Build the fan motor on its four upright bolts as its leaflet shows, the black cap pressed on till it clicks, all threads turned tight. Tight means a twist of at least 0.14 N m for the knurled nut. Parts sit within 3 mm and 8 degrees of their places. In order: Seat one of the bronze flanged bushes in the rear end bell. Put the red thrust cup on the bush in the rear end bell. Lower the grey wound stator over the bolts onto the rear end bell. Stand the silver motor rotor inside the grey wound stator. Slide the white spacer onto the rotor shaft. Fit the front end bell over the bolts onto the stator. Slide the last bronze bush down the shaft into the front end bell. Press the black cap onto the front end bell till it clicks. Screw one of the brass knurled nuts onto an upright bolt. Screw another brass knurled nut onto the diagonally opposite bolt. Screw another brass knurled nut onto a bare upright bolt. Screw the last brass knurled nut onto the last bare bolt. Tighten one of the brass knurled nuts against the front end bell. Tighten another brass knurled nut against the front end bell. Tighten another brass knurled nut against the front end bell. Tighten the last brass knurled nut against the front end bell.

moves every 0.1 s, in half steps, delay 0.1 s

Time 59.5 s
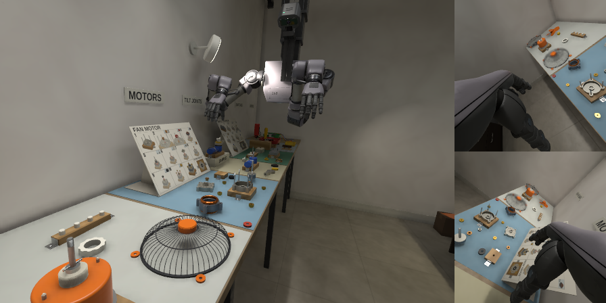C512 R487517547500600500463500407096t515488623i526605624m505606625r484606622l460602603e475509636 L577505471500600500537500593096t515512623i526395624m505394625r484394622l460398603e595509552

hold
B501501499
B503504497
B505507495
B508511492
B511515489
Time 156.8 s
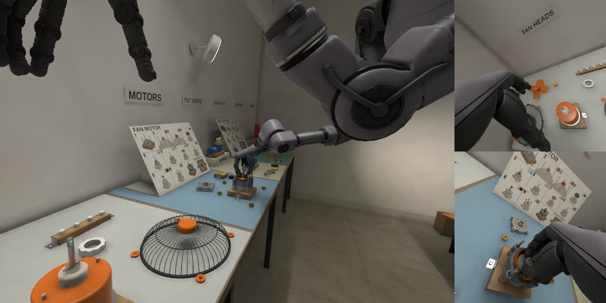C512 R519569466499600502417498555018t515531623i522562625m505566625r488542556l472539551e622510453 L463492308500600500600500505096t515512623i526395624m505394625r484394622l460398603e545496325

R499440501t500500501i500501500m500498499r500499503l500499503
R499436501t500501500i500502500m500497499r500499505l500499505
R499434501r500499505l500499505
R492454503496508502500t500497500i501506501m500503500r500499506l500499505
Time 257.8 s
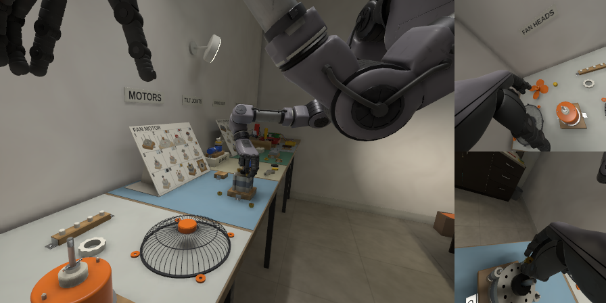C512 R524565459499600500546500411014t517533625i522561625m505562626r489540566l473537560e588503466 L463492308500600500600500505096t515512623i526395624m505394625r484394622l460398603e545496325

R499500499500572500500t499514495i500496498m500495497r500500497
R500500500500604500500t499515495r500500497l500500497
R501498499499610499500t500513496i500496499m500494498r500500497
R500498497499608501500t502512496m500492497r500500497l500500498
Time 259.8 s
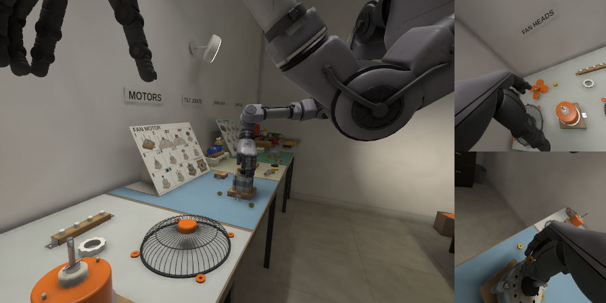C512 R524565459499600500510500400016t515533624i522563624m505564625r489540563l473537557e596496474 L463492308500600500600500505096t515512623i526395624m505394625r484394622l460398603e545496325

R499496499500452497500t501514495i499494498m500493497r500500497l500500497
R500498497501506499500r500500497
R500500497501562499500m500495498r500500497l500500498
R500500497499598499500t499512496i500499500r500500497l500500498
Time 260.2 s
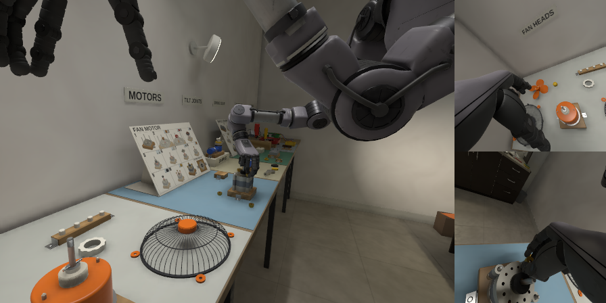C512 R524565459499600500544501410011t517535624i522560623m505562624r489540562l473538556e588503467 L463492308500600500600500505096t515512623i526395624m505394625r484394622l460398603e545496325

R500498497497610500500l500500498
R498498496499606501500t499511497i500498500r500501497l500501498
R499500499500606500500i500497499m500493497l500501498
R497500500499598501500t500508497i500498499m500495498r500500499l500500499
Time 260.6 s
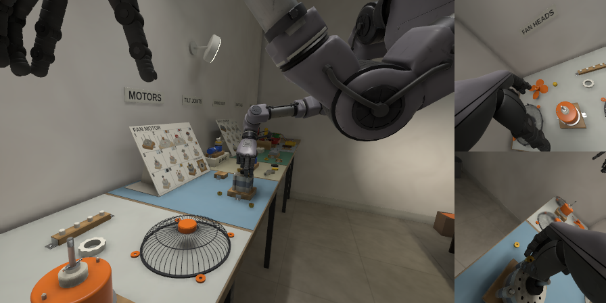C512 R524565458501600501470501405011t517536623i522560624m505563625r489540559l473538554e603487481 L463492308500600500600500505096t515512623i526395624m505394625r484394622l460398603e545496325

R497500500500590503500t500502499i500499500m500498500r500499501l500499500
R497500500500584503500t500499500i500501500m500500501r500499502l500499501
R496498499500568503500m500501500
R497498500500538503500t500499500i500501500l500500501
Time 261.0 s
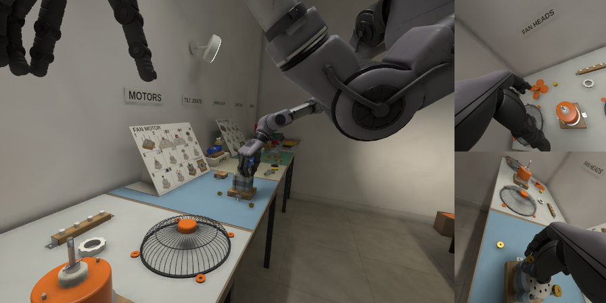C512 R524565458501600500417501445013t517535624i522561624m505564625r489540559l473538553e615480484 L463492308500600500600500505096t515512623i526395624m505394625r484394622l460398603e545496325

R497500503500498503500
R499502504500458500500
R499500504501432499500
R500498503501418499500m500499500
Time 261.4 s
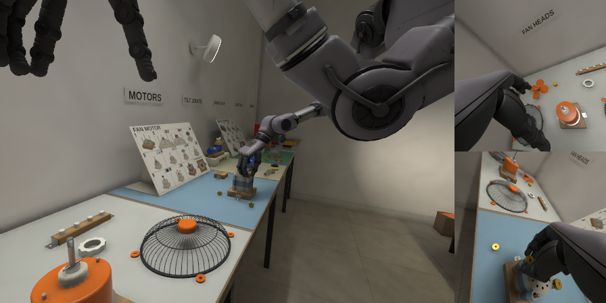C512 R524565458500600500415500447015t517534624i522563624m505565625r489540560l473538554e616481483 L463492308500600500600500505096t515512623i526395624m505394625r484394622l460398603e545496325

R500498500500408500500m500498500
R500498500497402500500i500498499
R500498500499392499500
R500498497499390499500t498500501i500503501m500501500r500500506l500500505
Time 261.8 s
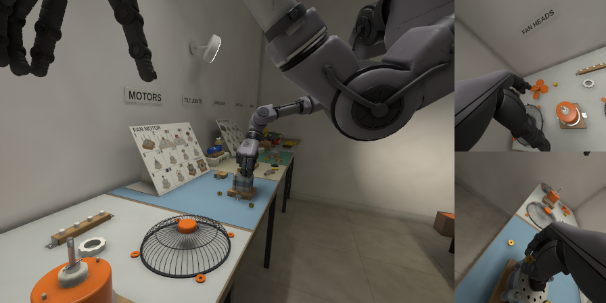C512 R524565459499600501466500406015t517534624i522563624m505564625r489540560l473538554e604486482 L463492308500600500600500505096t515512623i526395624m505394625r484394622l460398603e545496325

R500498497499388499500t499501500i500502501m500498500
R499498499500398497500t499507498i500499500m500496499r500500503l500500502
R497498497500442497500t500513495i500494498m500493497r500500497l500500498
R500498497500492497500r500500497
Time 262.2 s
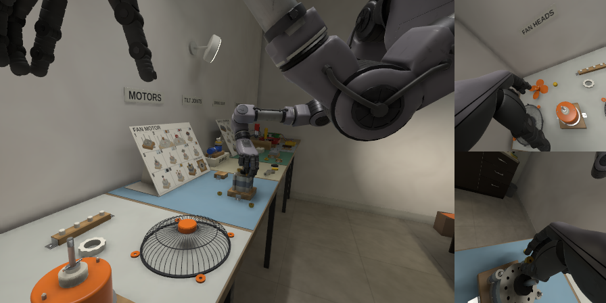C512 R524565459498600500535500406016t516533624i522565625m505564625r489540565l473537558e588503468 L463492308500600500600500505096t515512623i526395624m505394625r484394622l460398603e545496325

R500500497501550499500m500495498r500500497l500500498
R498500496500592500500t499510496r500500497l500500498
R500498497497608500500t499506498i500502501m500497499l500500498
R498498496497610500500t499507498i500501501m500495499r500501497l500500498
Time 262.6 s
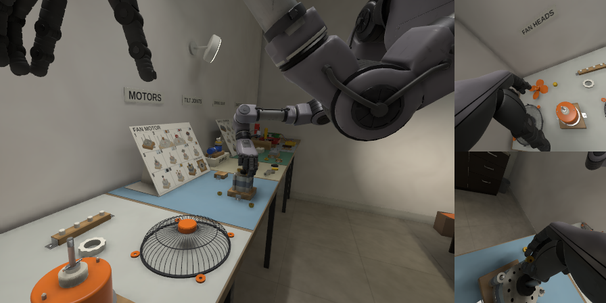C512 R524565459500600501525501403011t516535623i522560623m505563625r489540561l473537556e594498473 L463492308500600500600500505096t515512623i526395624m505394625r484394622l460398603e545496325

R499500499499606501500t500509497i500499500m500494498l500501498
R499500499500600503500t500508498m500495498
R499500499500590503500t500503499i500499499m500498499r500499500l500500501
R497498500500584503500t500499500i500500499m500501500r500499501
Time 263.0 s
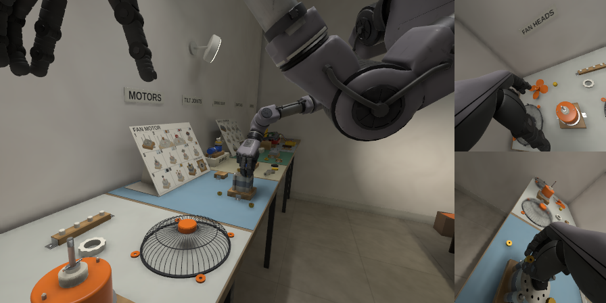C512 R524565458501600501440501420012t516536623i522562624m505564625r488541558l473538553e609481485 L463492308500600500600500505096t515512623i526395624m505394625r484394622l460398603e545496325

R496498499499572501500t500499500i500501500
R497498497499544501500r500500501
R497500500500518503500
R499500501
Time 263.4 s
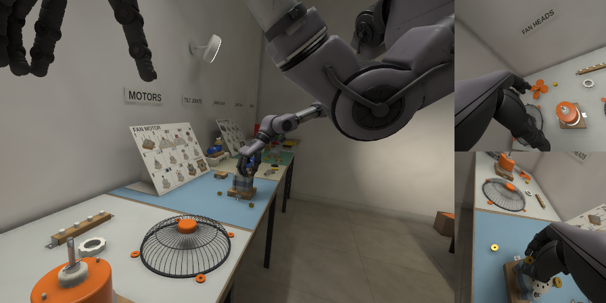C512 R524565458500600500409500458015t516533624i522563624m505565625r489540559l473538554e618483481 L463492308500600500600500505096t515512623i526395624m505394625r484394622l460398603e545496325

Ri500499500m500499500
hold
R499500501500492500500
R500500503501462499500t500502499i500499500
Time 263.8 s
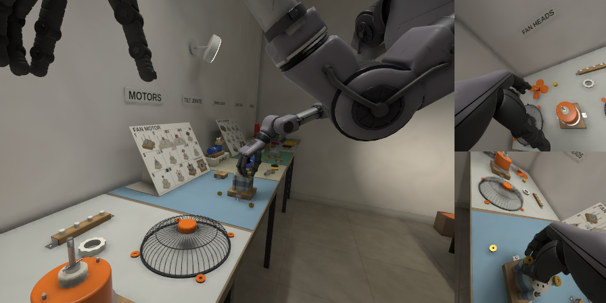C512 R524565458499600500409499459015t516533624i522563624m505564625r489540559l473538554e619484481 L463492308500600500600500505096t515512623i526395624m505394625r484394622l460398603e545496325

R500500503501434499500
R500500503500420500500
R501500501499412499500i500498500
R500498500499402499500t500502500
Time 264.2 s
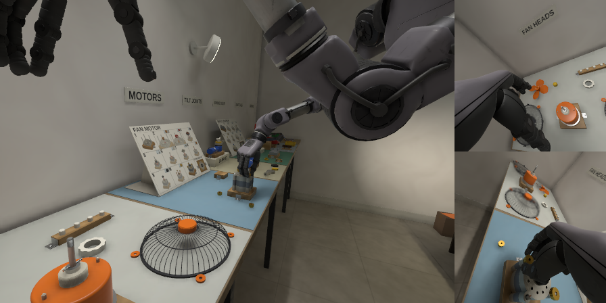C512 R524565459500600501432501427015t516534623i522563624m505564625r489540559l473538554e611480485 L463492308500600500600500505096t515512623i526395624m505394625r484394622l460398603e545496325

R499498499499396499500i500497499
R500498500499390499500t499499500i500501500m500499499r500500507l500500505
R499498499499386499500t499503499i500499500m500496499r500500505l500500504
R499498499501394499500t500509497i500496499m500494498r500501501l500501500
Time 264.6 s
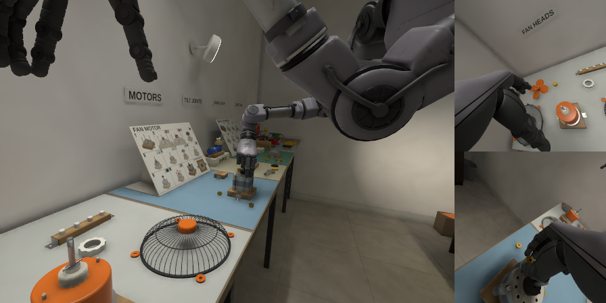C512 R524565459499600500502500400014t516534623i522562624m505564625r489540561l473538555e597494476 L463492308500600500600500505096t515512623i526395624m505394625r484394622l460398603e545496325

R500498497501434499500t501512497i500495499m500494498r500500497
R500498497500482497500i500496499m500494498r500500497
R499500499500540497500t498512496r500500497l500500498
R500500497500588497500l500500498
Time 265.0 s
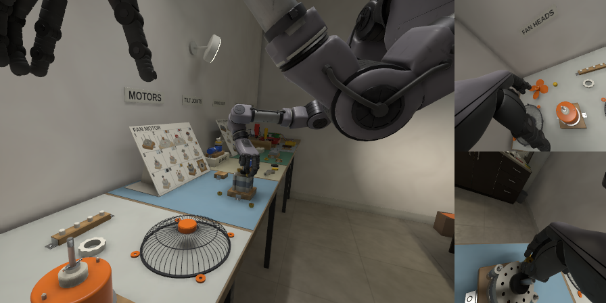C512 R524564459499600500549501413011t518535624i522559624m505561625r489540562l473538556e587504466 L463492308500600500600500505096t515512623i526395624m505394625r484394622l460398603e545496325

R501500499500608500500t497507497i500499500m500497499r500501497
R500500497499610501500t499507498r500501497l500501498
R499500499499604501500t500508497m500494498l500501498
R497500500499600501500t500509497i500498499r500501499
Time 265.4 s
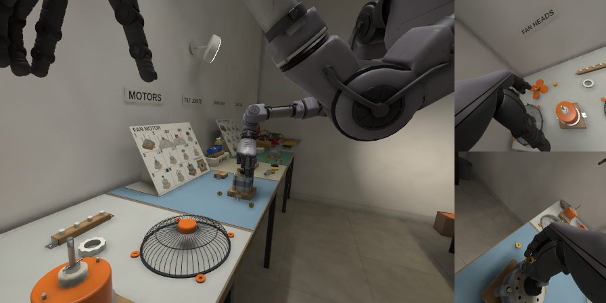C512 R524565458500600501477501403012t515535623i522560624m505563625r488541558l473539553e602489480 L463492308500600500600500505096t515512623i526395624m505394625r484394622l460398603e545496325

R497500500500594503500t500504499i500499500m500497499l500499500
R497500500500584503500t500499500i500499500m500501500r500500501l500499501
R497500500500574503500i500501500r500499501
R497498500500548503500t499499500m500501500l500500501
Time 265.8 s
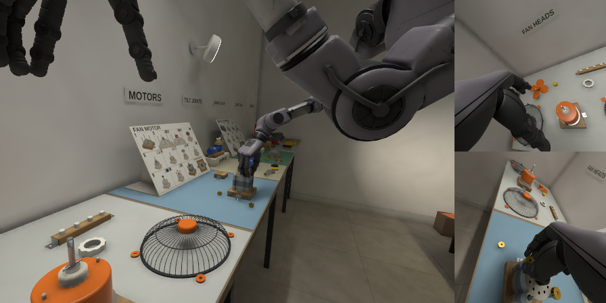C512 R524565458501600500420500440013t516535623i522561625m505564625r488542557l473539553e614480485 L463492308500600500600500505096t515512623i526395624m505394625r484394622l460398603e545496325

hold
R499500504500476500500
R500502503501440499500
R499500504501422499500
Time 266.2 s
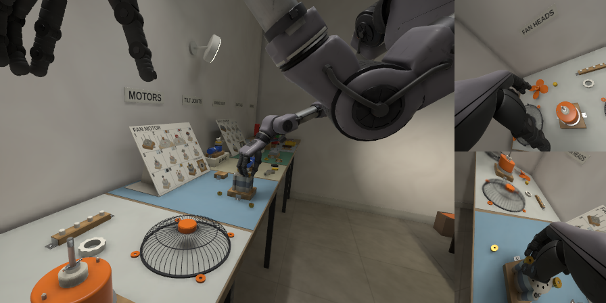C512 R524564458500600500410499456015t515533624i522562624m505565625r488541558l473539553e617481483 L463492308500600500600500505096t515512623i526395624m505394625r484394622l460398603e545496325

R500500503500412500500
R500498500500402500500
R501496499499396499500
R500498500499390499500t500498501i500501500m500499500r500499507l500499506
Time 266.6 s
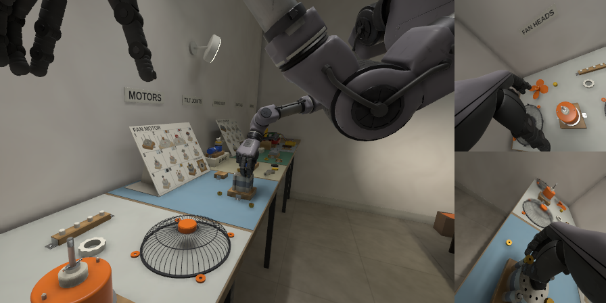C512 R524565459499600501458501409016t515533623i522563625m505565625r488541558l473539553e606484483 L463492308500600500600500505096t515512623i526395624m505394625r484394622l460398603e545496325

R499498499499386499500t500501501i500502501m500495500r500499508
R499498499499388499500t500502500i500500501m500498499
R499498499500424497500t501508497i500496499m500496498r500501500l500500499
R499498499500472497500t500513495i499493498m500495497r500500497
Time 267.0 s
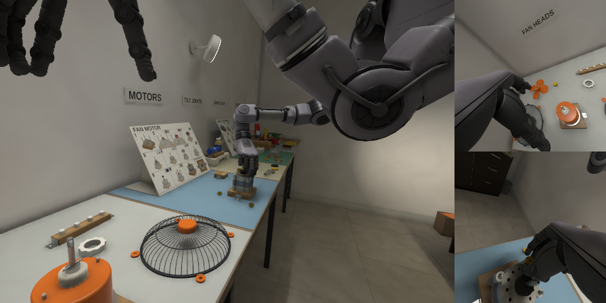C512 R524565459499600500538500407015t516533624i522564625m505563626r489540565l473538559e589502469 L463492308500600500600500505096t515512623i526395624m505394625r484394622l460398603e545496325

R499498499499528499500r500500497l500500497
R500500497499578499500t499512496i500496499m500494498r500500497l500500498
R500498497499606499500t500511497i500497499r500500497l500500498
R500498497500612500500t500510497l500500498
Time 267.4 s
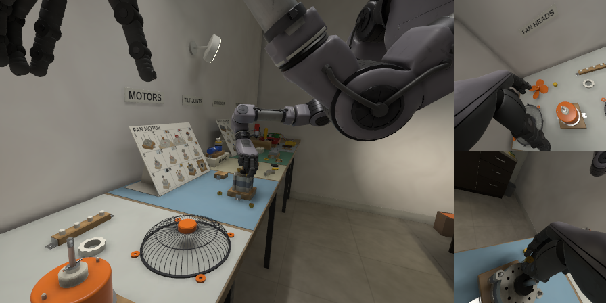C512 R524565459500600501523501403011t516535623i522560624m505563625r489540562l473538556e592499471 L463492308500600500600500505096t515512623i526395624m505394625r484394622l460398603e545496325

R499498499499604501500t501512496m500492497r500501497l500500498
R499500499499602501500i500496499l500501498
R497500500499596501500t500506499i500498500m500496499r500500499l500500499
R497500500500586503500t499500500i500499500m500500501r500499502l500500501
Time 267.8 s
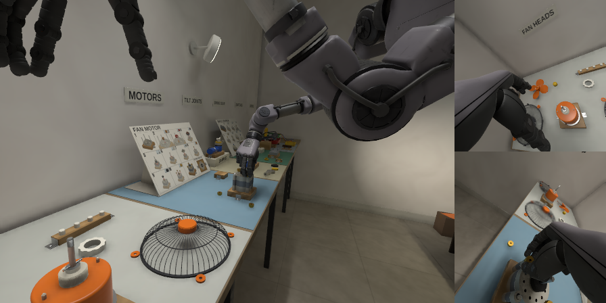C512 R524565458501600501446501416011t517536623i522560624m505563625r488541558l473538554e607482484 L463492308500600500600500505096t515512623i526395624m505394625r484394622l460398603e545496325

R497498500500580503500t499499500i500500499m500501500r500499502
R497498500500554503500t500499500
R499500501500524503500i500501499m500501499
R500500503500484500500t500500499i500501500
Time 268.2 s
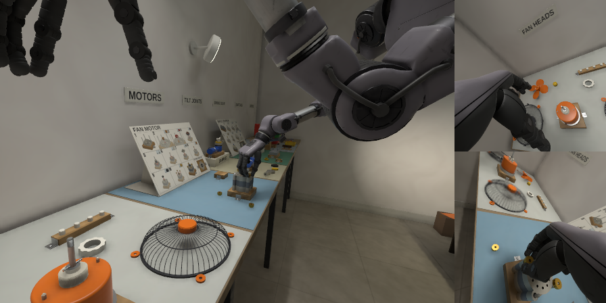C512 R524564458500600500410500456015t516533624i522561624m505564625r489540560l473538555e618483482 L463492308500600500600500505096t515512623i526395624m505394625r484394622l460398603e545496325

R500502503501446499500
R499500504501424499500
R500498503500414500500
R500498500499406501500m500499500
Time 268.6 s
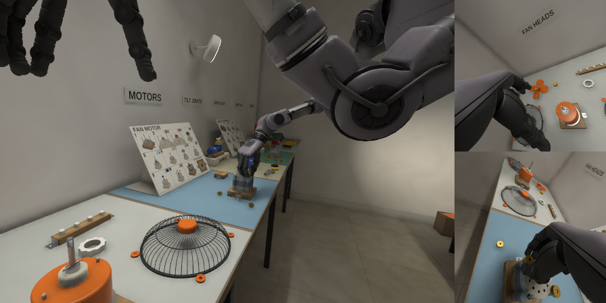C512 R524565458500600501428501431016t516533623i522563624m505565625r489540560l473538555e612480485 L463492308500600500600500505096t515512623i526395624m505394625r484394622l460398603e545496325

R501498499497398500500i500498500
R500498497499390499500t499496501i500502501m500501500r500500502l500500502
R499498499500386497500t499500501i500503501m500501500r500500506l500500505
R499498499500386497500t499499500i500501500m500499500
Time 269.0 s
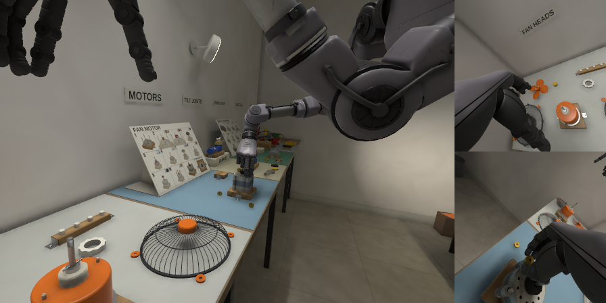C512 R524565459499600501493500400017t516533623i522563625m505565625r489540560l473538555e599492478 L463492308500600500600500505096t515512623i526395624m505394625r484394622l460398603e545496325

R499496499499416499500t500506498i500497499m500496499r500500502l500500501
R499496499499460499500t500510497i499493498m500493498r500500497l500500497
R497498500501518499500t499512497m500494498r500500497l500500497
R497500497500570497500t499512496i500496499m500495498r500500497l500500498
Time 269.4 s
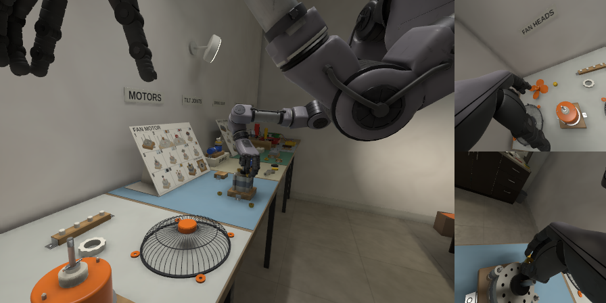C512 R524565459499600500548500413013t517534623i522562624m505562624r489540564l473538558e587504466 L463492308500600500600500505096t515512623i526395624m505394625r484394622l460398603e545496325

R500500497499600499500t499509497r500500497l500500498
R500498497499610501500t499506498i500499500m500496499l500500498
R500498497499610501500t500507498i500498500m500494498r500501497l500500498
R499500499499604501500t500509498r500501497l500501498
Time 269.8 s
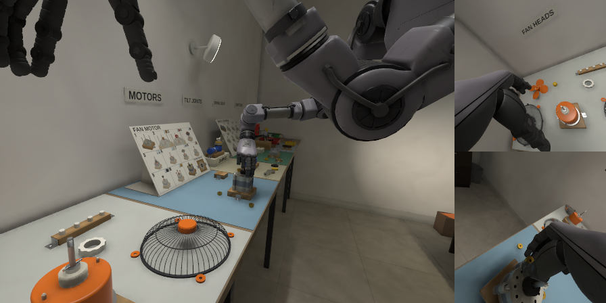C512 R524565459500600501486501401011t517535623i522560624m505563624r489540560l473538555e600491479 L463492308500600500600500505096t515512623i526395624m505394625r484394622l460398603e545496325

R497500500499596501500t500506498m500496498r500500499l500500499
R497500500500586503500t500501500i500499500m500499500r500499501l500500501
R497500500500580503500t500499500i500500499m500501500r500499502
R497498500500562503500t499499500i500501500
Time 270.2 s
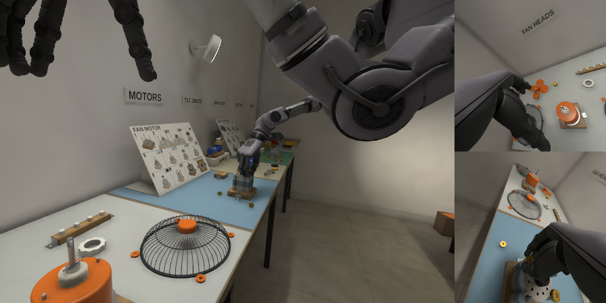C512 R524565458501600500424501435012t517535624i522561624m505563625r489540558l473538554e612479485 L463492308500600500600500505096t515512623i526395624m505394625r484394622l460398603e545496325

R499498501500530503500i500501500
hold
hold
Rt500501499
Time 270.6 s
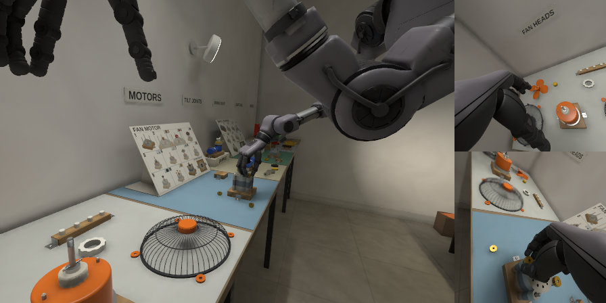C512 R524564458499600500409499459015t516533624i522562624m505564625r489540560l473538555e619483481 L463492308500600500600500505096t515512623i526395624m505394625r484394622l460398603e545496325

R499502501501482499500i500499499m500499500
R500502503501452499500
R500500503501428499500
R500500503500416500500t500501500
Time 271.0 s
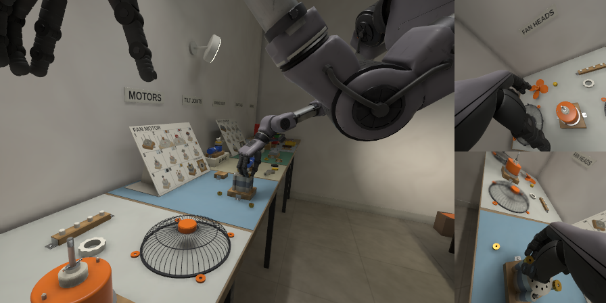C512 R524565458500600500414500450015t517534623i522562624m505564625r489540560l473538555e615481484 L463492308500600500600500505096t515512623i526395624m505394625r484394622l460398603e545496325

R500498500499408499500i500497500
R500496500499400499500
R500498500499392499500
R500500500499390499500t499501500i500502500m500499499r500500506l500500505
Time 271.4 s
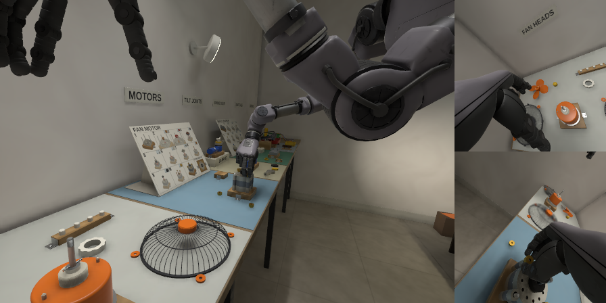C512 R524565459499600501470501405014t517534623i522562624m505564625r489540560l473538555e603487482 L463492308500600500600500505096t515512623i526395624m505394625r484394622l460398603e545496325

R500500500500388500500t499506499i500500499m500496499r500500504l500500503
R499498499501410499500t500512496i500497499m500494498r500501500l500501499
R499500499501452496500r500500497l500500498
R500500497500504497500t499511496i500497500m500494498r500500497l500500498
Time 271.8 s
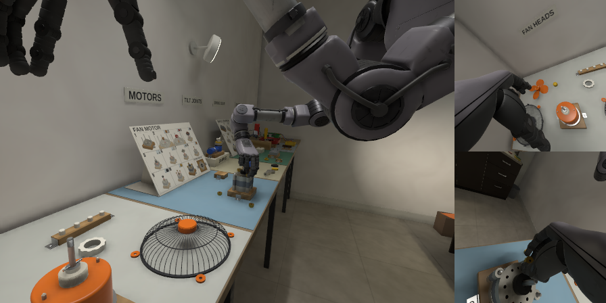C512 R524565459498600500544500410012t517535623i522562624m505562624r489540563l473538557e588503467 L463492308500600500600500505096t515512623i526395624m505394625r484394622l460398603e545496325

R500502497501562499500i500498500r500500497l500500498
R500502497499598499500
R500500497497612500500t498509497i500499500r500501497l500501498
R500500497499610501500t499510497i500498500l500501498
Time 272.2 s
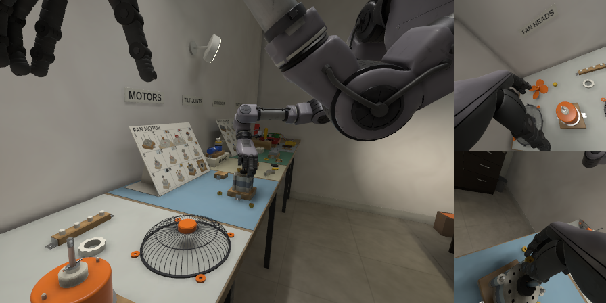C512 R524565459500600501511501401011t517535623i522560624m505562625r489540559l473538554e595497474 L463492308500600500600500505096t515512623i526395624m505394625r484394622l460398603e545496325

R499500499500604500500r500501498l500501498
R497502500500598500500t500507498i500498499m500495498
R497502500500588503500t500502499i500500499m500498499r500500501l500500501
R497500500500584503500t500499500m500501500
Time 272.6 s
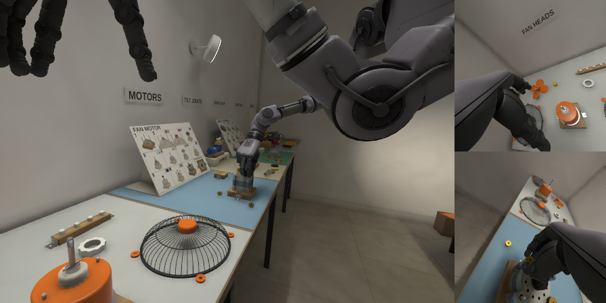C512 R524565458501600500438501422011t516536623i522560624m505563625r488542557l472540552e609481485 L463492308500600500600500505096t515512623i526395624m505394625r484394622l460398603e545496325

R497500500500566503500i500501500
R499500501500536503500
R499500501501500501500
R499500504501458501500
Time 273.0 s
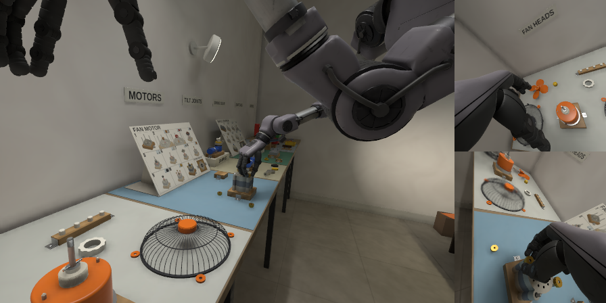C512 R524565458500600499409500458015t516534623i522562624m505564625r488541558l472539553e619483481 L463492308500600500600500505096t515512623i526395624m505394625r484394622l460398603e545496325

R499502504500432500500
R499500504501416499500
R500498500500408500500
R501496499497402500500
